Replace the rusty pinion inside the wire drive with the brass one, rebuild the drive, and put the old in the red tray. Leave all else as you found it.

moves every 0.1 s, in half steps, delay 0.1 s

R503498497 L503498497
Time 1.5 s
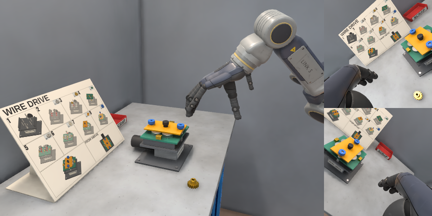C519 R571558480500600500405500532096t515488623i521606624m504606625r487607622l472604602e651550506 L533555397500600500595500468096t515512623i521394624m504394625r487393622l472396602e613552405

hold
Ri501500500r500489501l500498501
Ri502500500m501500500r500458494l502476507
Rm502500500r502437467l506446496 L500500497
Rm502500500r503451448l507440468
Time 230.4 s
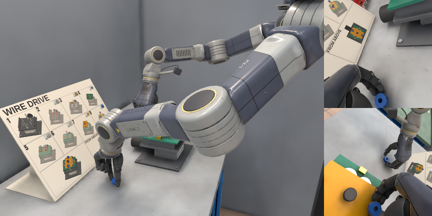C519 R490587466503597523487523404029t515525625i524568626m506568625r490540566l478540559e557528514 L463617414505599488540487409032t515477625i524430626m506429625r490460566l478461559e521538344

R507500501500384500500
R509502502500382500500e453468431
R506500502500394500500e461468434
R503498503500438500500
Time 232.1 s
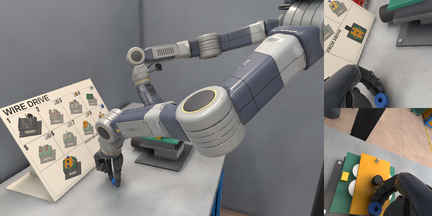C519 R490587466485597517565522427020t515529625i524563625m506564625r490540564l479539558e549524502 L463617414505599488540487409032t515477625i524430626m506429625r490460566l478461559e521538344

R498498499500612503500r500500497l501501497
R498498499499614502500r500500497
R497498500499612502500e541520551
R497498500500608500500r500501497l500500498
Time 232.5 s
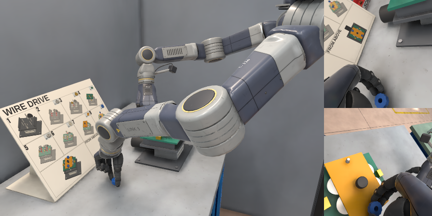C519 R490587466502597523490523403019t515529624i524563625m506564625r490540560l479540554e558529515 L463617414505599488540487409032t515477625i524430626m506429625r490460566l478461559e521538344

R499500502500606500500
R497500503500604500500
R499498504500602500500r500501498l500501498
R499498504500602500500
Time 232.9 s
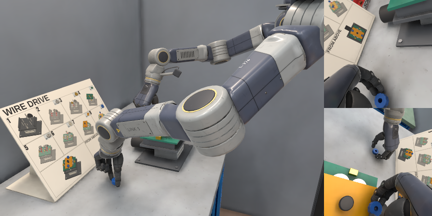C519 R490587466519597512418523447019t515529624i524563625m506564625r490541557l479540552e564531520 L463617414505599488540487409032t515477625i524430626m506429625r490460566l478461559e521538344

R499498504500604500500
R501498506500606500500t503524492r499501499l500501499
R502498507500610500500e478506469
R503498505501614498500
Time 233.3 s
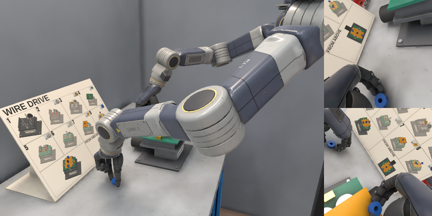C519 R490587466522597496403522512019t515529625i524563625m506564625r490542556l478542551e562534517 L463617414505599488540487409032t515477625i524430626m506429625r490460566l478461559e521538344

R503498505501618498500e465506448
R505498507501618498500
R506498505501618498500e465504435
R506498505500618500500e466500434
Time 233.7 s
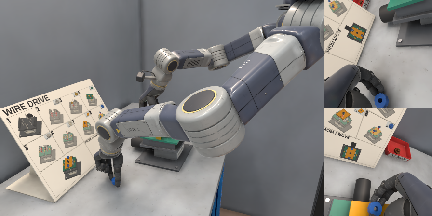C519 R490587466512597480448523583020t515529625i524563625m506564625r490542556l478542551e556536505 L463617414505599488540487409032t515477625i524430626m506429625r490460566l478461559e521538344

R507498504500616500500e471498435
R509498502500616500500e473496434
R509498502500606497500e478492441
R507498501500564497500
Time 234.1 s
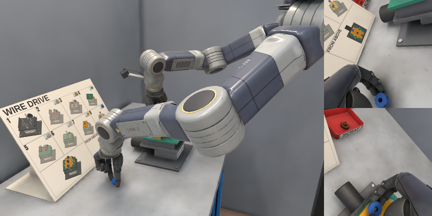C519 R490587466492597479530522593019t515529625i524563625m506564625r490542556l478542551e550535492 L463617414505599488540487409032t515477625i524430626m506429625r490460566l478461559e521538344

hold
hold
hold
R503498503499500502500t502517495i498492498m500493498
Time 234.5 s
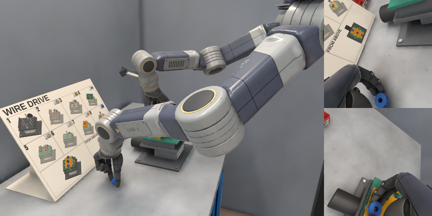C519 R490587466489598481547522586019t515529625i524563625m506564625r490542556l478542551e550535491 L463617414505599488540487409032t515477625i524430626m506429625r490460566l478461559e521538344

Rt501505499i499498499m500498499
Rt500499500i500501500m500501500
R504498501500492500500t500498500i500502500m500502500
R502498501500450500500t500497500i500503500m500503500
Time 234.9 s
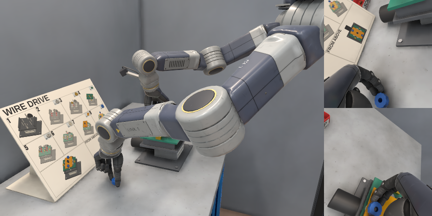C519 R490587467489597480545522587024t515526625i524565625m506566625r490542556l478542551e550535491 L463617414505599488540487409032t515477625i524430626m506429625r490460566l478461559e521538344

R497496503500406500500i500503500m500503500e513500547
R499496502498388499500m500501500
R500498500498384499500
R498500499500384500500r500499502l500499502e526494563
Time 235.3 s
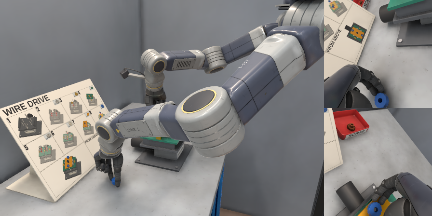C519 R490587467505597478481523595028t515524625i524567625m506568625r490542556l478542551e555536503 L463617414505599488540487409032t515477625i524430626m506429625r490460566l478461559e521538344

R498498499500384500500r500499503l500499503
R500496497500384500500t500501500r500499507l501498506e530490558
R501498496500384500500m501500500r500499506
R501498496500386500500i500501500l500500503e527488543
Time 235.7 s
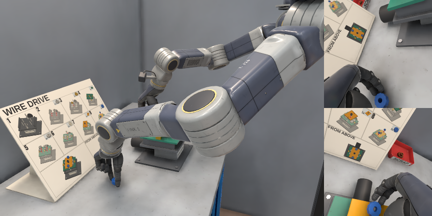C519 R490587466520597490414523545028t515525625i524568625m506568625r490541561l478540555e561534515 L463617414505599488540487409032t515477625i524430626m506429625r490460566l478461559e521539344

R501498496499388502500r500500502l500500502
R503498497497394500500r500500502e510480526
R503498497498398499500r500500502
R503498497500398500500l501500501
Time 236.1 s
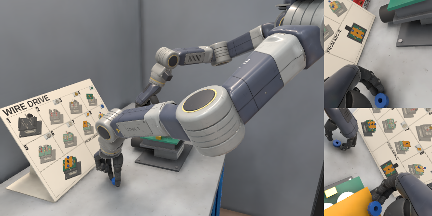C519 R490587466521597511413523458028t515525625i524569625m507568625r490540565l478540558e563530521 L463617414505599488540487409032t515477625i524430626m506429625r490460566l478461559e521539344

R505498497499398502500e486492489
R507498498497398500500
R506498499498398499500
R506500499500394500500
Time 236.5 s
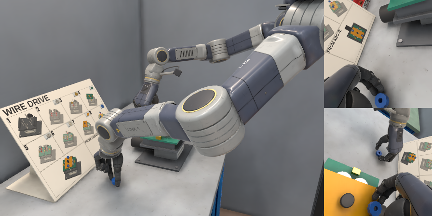C519 R490587466510597521459523412028t515525625i524569625m507568625r490540566l479540559e559529517 L463617414505599488540487409032t515477625i524430626m506429625r490460566l478461559e521538344

R506500499500388500500e456478446
R507500501500384500500
R509500502500384500500
R509500502500394500500
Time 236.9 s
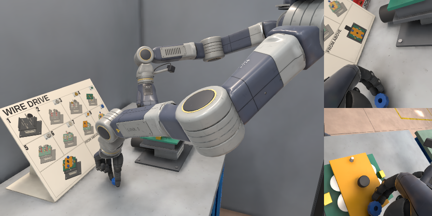C519 R490587466489597520549523416028t515525625i524569625m507568625r490540566l479540559e550524504 L463617414505599488540487409032t515477625i524430626m506429625r490460566l478461559e521538344

R506498502500436500500
Rt500500499
hold
hold
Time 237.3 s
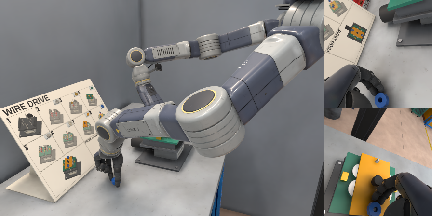C519 R490587466484597516571522433028t515525624i524569625m507568625r490540566l479540559e547523499 L463617414505599488540487409032t515477625i524430626m506429625r490460566l478461559e521538344

hold
Ri500499500m500499500l500499501
Rt500504500i500495500m500495500
hold
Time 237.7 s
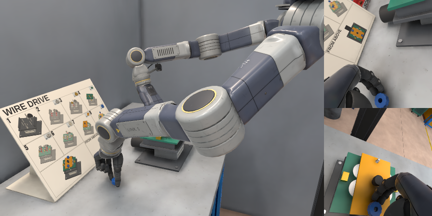C519 R490587466484597516570522433024t515526624i524566625m507565625r490540566l479539560e547523499 L463617414505599488540487409032t515477625i524430626m506429625r490460566l478461559e521538344

Rt500501500i500495500m500495500
Rt500503499i499498499m500498499
Rt501512497i499494498m499495497r500500498l500501498
R502500501499508502500t502521494i498491497m499491496r500500497l501500497e497492503
R500498500499548502500t503523493i499490497m499490496r500500497l501501497
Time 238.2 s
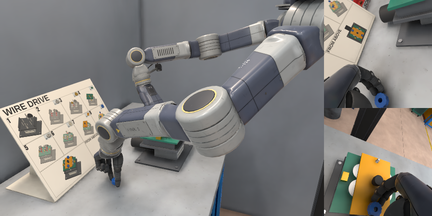C519 R490587466485597517565523428020t515528624i524564625m506563624r490540563l479539557e547522500 L463617414505599488540487409032t515477625i524430626m506429625r490460566l478461559e521538344

R500498500502592501500i498489497m500491497r500500497l501501497
R498498499500614500500r500500497
R497498500499616502500r500500497l500500498e542524560
R499500502499612502500r500501497l500500498
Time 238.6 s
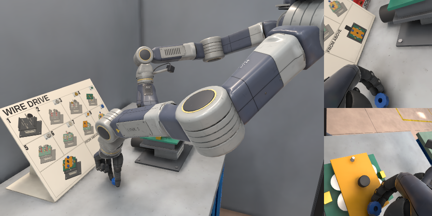C519 R490587466502597523490523403020t515529624i524564625m506563625r490540560l479540554e555527512 L463617414505599488540487409032t515477625i524430626m506429625r490460566l478461559e521539344

R499498502500608500500
R499500502500606500500t502521493i498488496r500501497l500501498
R500500503500604500500
R500498503500602500500
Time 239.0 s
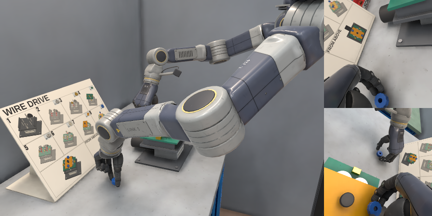C519 R489587466516597516430523433020t514529624i524564625m506563625r490541557l478541552e563531520 L463617414505599488540487409032t515477625i524430626m506429625r490460566l478461559e521539343

R499498504500602500500r500501499l500501499
R501498506500604500500
R502498504500606500500e488502483
R502498504500610500500
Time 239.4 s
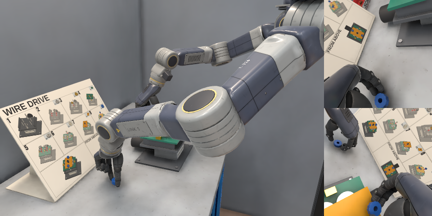C519 R489587466522597497403523512020t514528624i523564625m506563625r490542556l478542551e563532519 L463617414505599488540487410032t515477625i524430626m506429625r490460566l478461559e521538344

R503498505500614500500
R503498505500616500500e466506449
R505498504501618498500
R505498504501618498500
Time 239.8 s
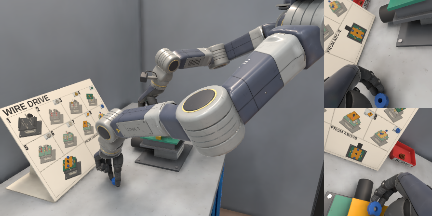C519 R490587466514597482439523576020t514528624i523564625m506563625r490542556l478542551e557534509 L463617414505599488540487409032t515477625i524430626m506429625r490460566l478461559e521538344

R507498504500618500500e466502434
R507498504500618500500e469496436
R506498502498618499500e472496433
R507498501498606499500t505522493r500501499
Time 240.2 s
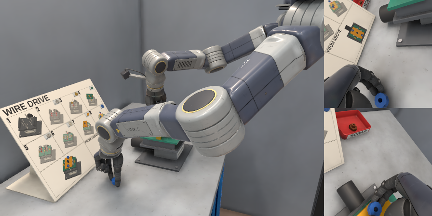C519 R490587467492597479531523592020t512528624i523563625m506563625r490542556l478542551e551535495 L463617414505599488540487409032t515477625i524430626m506429625r490460566l478461559e521538344

R506498499501562498500
R504498501498520499500
R503498503497504500500
hold
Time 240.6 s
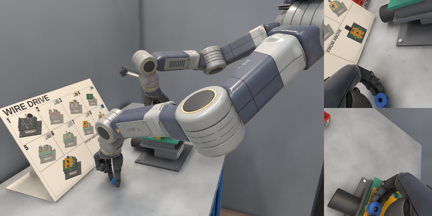C519 R490587466489597480547523585020t513528624i523563625m506563625r490543556l478542551e550535491 L463617414505599488540487409032t515477625i524430626m506429625r490460566l478461559e521538344

hold
Rt504516496i499492498m500494498
Rt501505499i500498499m500498499
Rt500499500i500501500m500501500
R502498501500492500500t500498500i500502500m500502500
R499496502500452500500t500497500i500503500m500503500
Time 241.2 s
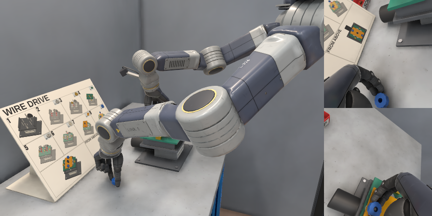C519 R490587467489597480545522587024t513526624i524565625m506564625r490543556l478542551e550535491 L463617414505599488540487409032t515477625i524430626m506429625r490460566l478461559e521538344

R499496502500408500500e513498547
R499498502500388500500t500499500
R499498502500384500500m500501500r500500501e523494563
R498498499500384500500t501501500r500499502l500500503
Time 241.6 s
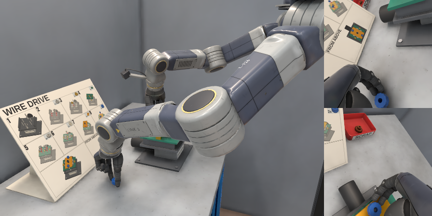C519 R489587467506597479471522593028t513524624i524567625m506567625r490543556l478542551e554535503 L463617414505599488540487409032t515477625i524430626m506429625r490460566l478461559e521538344

R500498497500384500500i500501500r500498506l501498505e529494560
R501500496500384500500t501501500m500501500r500499504l501497504
R501498496500386500500t501500500r500497504l501498504e528488551
R501498496500388500500r500498503
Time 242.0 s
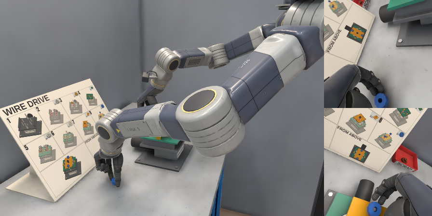C519 R489587466521597492410522536028t514525624i524568625m506568625r490541561l479539556e560533516 L463617414505599488540487409032t515477625i524430626m506429625r490460566l478461559e521538344

R501498498500390500500r500499503
R503498497498394499500l500500502e510478526
R503498497498398499500r500500502
R503496497499400502500r500500502
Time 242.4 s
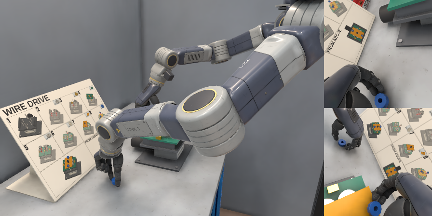C519 R490587466520597512416523451028t515525624i524568625m506568625r490539565l479539559e563529521 L463617414505599488540487409032t515477625i524430626m506429625r490460566l478461559e521538344

R505498497497400500500r500501501
R505498497498400499500e481492479
R505500497500396500500
R506498499500394500500
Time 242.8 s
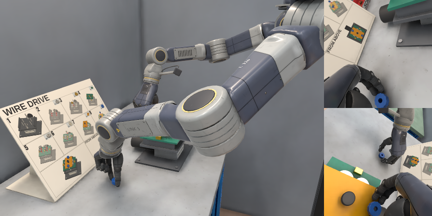C519 R490587466508597522465523409028t515525624i524568625m506568625r491540566l479539559e559528517 L463617414505599488540487409032t515477625i524430626m506429625r490460566l478461559e521538344

R507500501500390500500
R507500501499386502500e454474442
R509500502500384500500
R507498504500394500500
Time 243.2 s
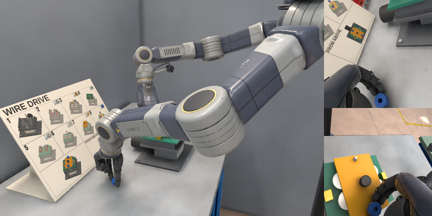C519 R490587466489597520546523414028t515525624i524568625m506568625r491540566l479539559e550524505 L463617414505599488540487409032t515477625i524430626m506429625r490460566l478461559e521538344

R504498501500438500500
R503500503500480500500
hold
hold
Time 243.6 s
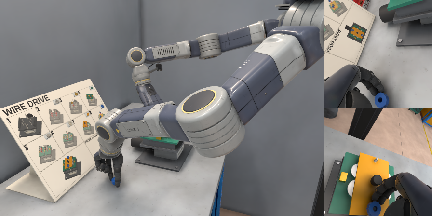C519 R490587466484598516568522430028t515525624i524568625m506568625r491540566l479539559e547522500 L463617414505599488540487409032t515477625i524430626m506429625r490460566l478461559e521538344

hold
R503498500
Rt500505500i500495500m500495500
hold
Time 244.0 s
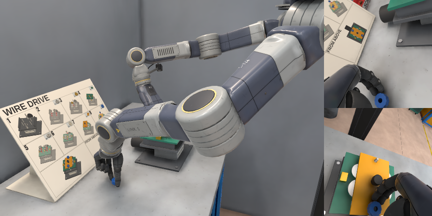C519 R490587466485597516568522430024t515526624i524566625m506566625r491540566l479539559e547522500 L463617414505599488540487409032t515477625i524430626m506429625r490460566l478461559e521538344

R504498501t500499500i500495500m500495500
Rt500504499i500498499m500499499
Rt501513497i499495499m500495498r500500498l500500498
R503498503502508501500t502522493i498492497m500492496r500500497l501500497
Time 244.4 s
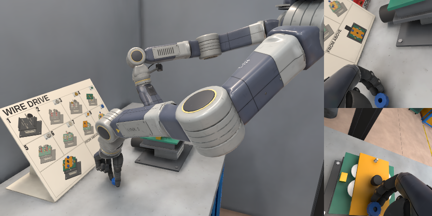C519 R490587466484597516568522430022t515527624i524564625m506564625r491540565l479539559e547522500 L463617414505599488540487409032t515477625i524430626m506429625r490460566l478461559e521538344

R503498500502548501500t502524492i498490497m500490496e513508526
R500500497500592500500i498489497m499489496r500500497l501501497
R498500499499612502500r499500497e539522560
R498498499499616502500l500500498
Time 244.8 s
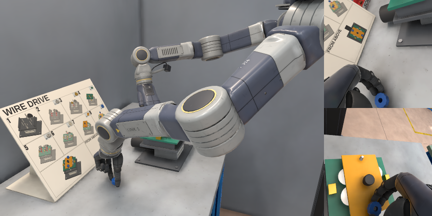C519 R490587466496597523518523404020t515529624i523563625m506564625r490540561l479540555e553526510 L463617414505599488540487409032t515477625i524430626m506429625r490460566l478461559e521538344

R497500500499612502500r500500497l500500498
R496500502499608502500e534510543
R499500502500604500500t503522493r500501497l500501498
R497498503500602500500e522510521
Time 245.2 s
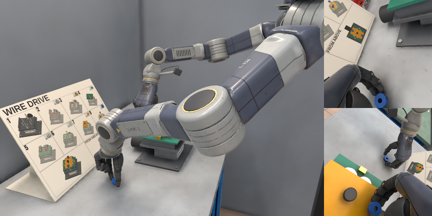C519 R490587466513597519442523422020t514529624i523563625m505564625r490540558l479540553e561528520 L463617414505599488540487409032t515477625i524430626m506429625r490460566l478461559e521538344

R499500504500602500500
R499500504500602500500r500501499l500501499
R501498506500602500500
R502498504500606500500
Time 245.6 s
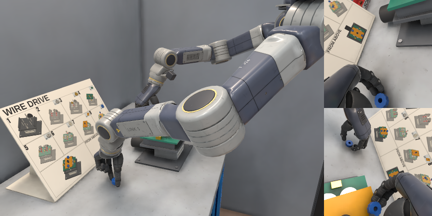C519 R490587466523597501403523494020t515529624i523563625m505564625r490542556l478541551e563531520 L463617414505599488540487409032t515477625i524430626m506429625r490460566l478461559e521538344

R503500505500610500500r499502499e480506471
R503500505502612501500
R503498505502616501500e466506449
R506498505500616500500
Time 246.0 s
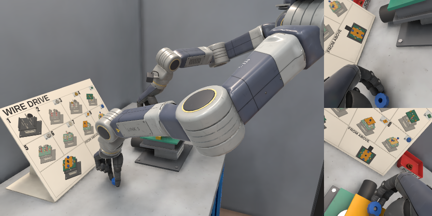C519 R490587466517597485425522562020t515529624i523563625m505564625r490543556l478542551e558533512 L463617414505599488540487409032t515477625i524430626m506429625r490460566l478461559e521538344

R506498505500616500500e468506438
R507498504500616500500e468502435
R507498504500616500500e471500435
R509498502500616500500e475498436
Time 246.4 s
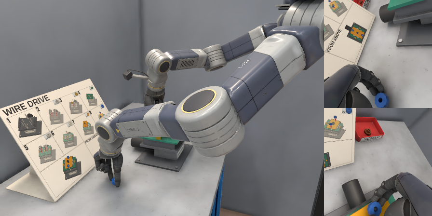C519 R490587466497597477511523597019t511529624i524562625m505564625r490543556l478542551e552534499 L463617414505599488540487409032t515477625i524430626m506429625r490460566l478461559e521539344

R510498500500604500500e480498442
R508498499500562500500e488496467
Rt509521493m500489495
R507498501
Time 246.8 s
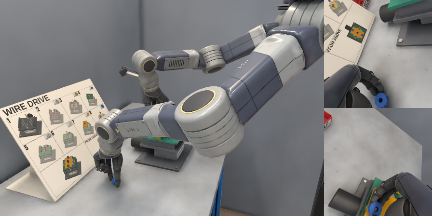C519 R490587467489597481547522586018t509530623i524562625m505564625r490543556l478542551e549534492 L463617414505599488540487409032t515477625i524430626m506429625r490460566l478461559e521538344

R507498501498500499500t511521493i498491496
hold
R506498499500500500500
Rt511521493i497490497
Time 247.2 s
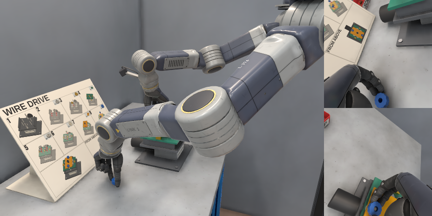C519 R490587466489598481547522585018t510530623i525562625m505564625r490543556l478542551e549534492 L463617414505599488540487409032t515477625i524430626m506429625r490460566l478461559e521538343

R506498502t508515496i498493498m500492497 Lt500494500i500507500m500505500
Rt502504499i499498499m500498499
Rt500499500i500501500m500501500 Lt500494500i500507500m500505500
Rt500498500i500502500m500502500 L504496501t500499500i500502499m500505500
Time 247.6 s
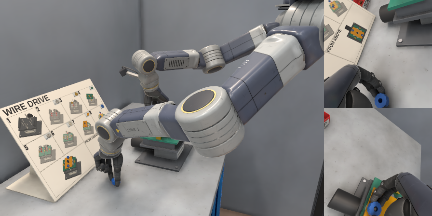C519 R490587466489598481547522585021t510528624i525564625m506564625r490543556l478542551e549534492 L463617414505599488540487409023t515473625i524435626m506434625r490460566l478461559e521538343

Rt500498500i500503500m500504500 Lm500505500
R502490501t500497500i500504500m500505500 L503498503t501497499i499504499m500500499
R502478501t502487500i499513500m500512500r500499502l500499504 Lt501487497i499507499m500503498r500500498l501500499
R502460501t503480500i499520500m500519500r500498506l500499503 Lt502480494i499510498m500506497r500500497l501500497
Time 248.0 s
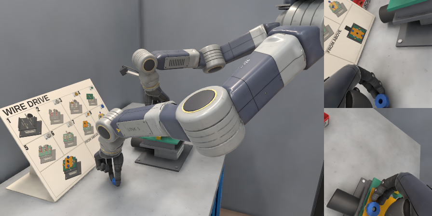C519 R490584466489597481547522585040t511519624i525574625m506575625r490542557l478541553e549533492 L463617415505599488540487409020t515472624i524437626m506435625r490460565l479461559e521538344

R506450508500492500500t503482500i499519500m501518500r500499504l501498506 Lr500500497
R526462531503466503500t502489500r500499506l501499504e514490558 L503496500t502483495i498510497m500508497r500500497l501500497
R548480558506440505500t502496500r500499505l500500503e537498600 L504492501r500500497
R561490573508426506500l500500502e554478627 L503484503i498511496r500500497l500499498
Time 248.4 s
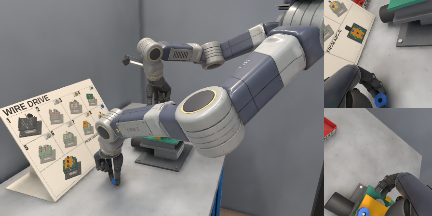C519 R497577475492598481517520596070t514505624i524589625m506589625r490540565l478540558e553532505 L463616414505599488540487409019t515471624i524437626m506435625r490460561l479461555e521538343

R563492577511418506500e563444634 L503468503t502483495r500500497l500500498
R568494578510416503500r500500501e580440627 L503438500t502482495l500500498
R570494575510416503500l501500501e601454613 L504412501500498500500m499509497r500499497l500499498
R569492574509416505500e627476601 L507398504500494500500t503481494i497511497e488446477
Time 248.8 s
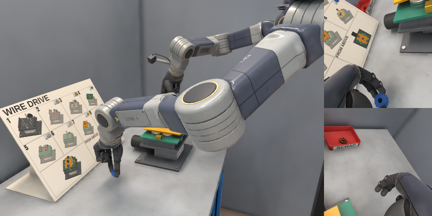C519 R509576490498599486462513592070t515505624i524589625m507589625r490540566l478539559e571521533 L463604415505599488541487410019t514471624i525438625m506436625r491460558l479460553e520532339

R567492576509416505500 L517396511500484500500t503479493i497512496m500510496l500499499e489444478
R567492576509416505500 L532402524500466500500t503477492i497513496r499499499l500499499e491448482
R566492574511418506500 L547414534500452500500e489454491
R559492566509426505500 L555442540500442497500r499499499l500499499e487482510
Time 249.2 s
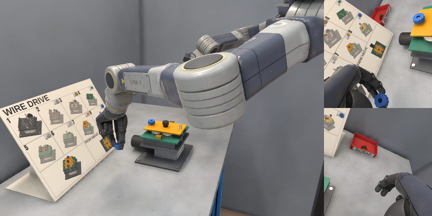C519 R526575509502600494411504545070t515505624i524589625m507589625r490540566l479539560e606513548 L472581420508599490565487425019t514470624i524437626m506436625r490458557l478458551e518521335

R552494560507434504500 L557466544500434497500r500499499e481498526
R544494551506444502500 L560480546500430500500e473504545
R534494543505454504500 L563490549500424500500e468512564
R525496533503464505500 L568496553502420501500e465524590
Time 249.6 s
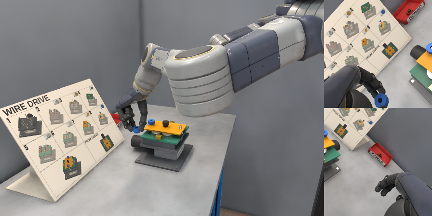C519 R535573519501600499400501507070t515505624i524589625m507589625r490540566l479539560e629500548 L485577431512599496595487470019t514470624i524437626m506436625r490458556l478458551e513522344

R515496517503480503500 L574498558500414500500e465530616
R506498505 L580500560501410498500e473532638
R502498501500500500500 L584502561500408500500e485526648
L586504560498408499500e491498650
